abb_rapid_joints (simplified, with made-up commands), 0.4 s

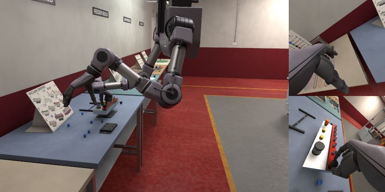R joints 20 -5 66 -35 -107 123, 448 -332 122, 0 0 -100, -57 -82 0, 14, tips 13 26 124, 22 65 124, 5 45 63, -12 43 56, -28 40 52. L joints 10 30 120 26 -90 14, 498 375 336, 0 0 -100, -100 0 0, 96, tips 15 12 123, 26 -105 124, 5 -106 125, -16 -106 122, -40 -102 103. Torso joints 689. Base. Camera 327 1387 615, -10 -97 -24, -100 10 1
T_ROB_R: MoveAbsJ [19.9,-4.6,65.6,-34.9,-107.1,123.1], v10, fine, tool0;
T_ROB_R: g_MoveTo 13.7;
T_ROB_R: Set_thumb [13.4,26.3,124.2];
T_ROB_R: Set_index [22.1,65.3,124.4];
T_ROB_R: Set_middle [5.0,44.8,62.7];
T_ROB_R: Set_ring [-11.7,42.5,56.2];
T_ROB_R: Set_little [-27.7,39.8,51.5];
T_ROB_L: MoveAbsJ [10.1,29.6,120.0,26.1,-89.7,14.3], v10, fine, tool0;
T_ROB_L: g_MoveTo 96.0;
T_ROB_L: Set_thumb [15.0,12.0,123.1];
T_ROB_L: Set_index [25.9,-105.5,124.4];
T_ROB_L: Set_middle [5.0,-106.2,125.3];
T_ROB_L: Set_ring [-16.1,-106.3,121.7];
T_ROB_L: Set_little [-39.7,-102.0,103.2];
Set_torso [689.2];
Set_base [0.0,0.0,0.0];

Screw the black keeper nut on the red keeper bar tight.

T_ROB_R: MoveAbsJ [8.3,-5.7,80.0,-42.7,-88.1,90.1], v150, fine, tool0;
T_ROB_R: g_MoveTo 11.1;
T_ROB_R: Set_thumb [15.2,28.4,123.2];
T_ROB_R: Set_index [22.1,64.1,124.4];
T_ROB_R: Set_ring [-11.6,42.6,56.2];
T_ROB_R: Set_little [-27.4,39.9,51.5];
T_ROB_L: MoveAbsJ [10.0,29.5,120.0,26.1,-89.7,14.3], v10, fine, tool0;
T_ROB_L: Set_index [25.9,-105.4,124.4];
Set_base [0.0,-0.2,0.0];
